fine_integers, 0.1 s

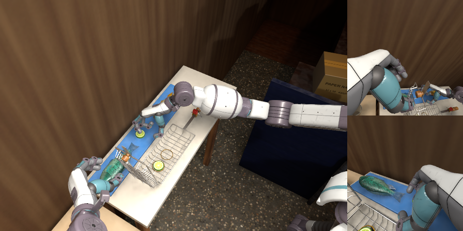R 830 212 81, -19 50 -85, 92 38 2, 33, tips 23 21 138, 24 95 140, 8 54 92. L 666 520 389, 14 -80 -59, -99 -16 -1, 58, tips 21 -19 153, 30 -97 154, 6 -97 154. Base. Camera 260 701 1167, 40 -47 -79, -75 -66 1
83014,21205,8112,-14661,-22062,-4404,3338,2345,2099,13833,2357,9508,14025,845,5446,9245,66592,52020,38907,18123,-15428,9282,5815,2101,-1875,15304,2968,-9733,15435,605,-9727,15439,0,0,0

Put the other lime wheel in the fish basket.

86669,19583,7231,-16352,-20854,-5067,3325,2338,2094,13824,2289,9501,14037,846,5463,9169,66606,52019,38877,18120,-15426,9277,5804,2085,-1880,15307,2967,-9651,15473,604,-9708,15433,6,0,-2
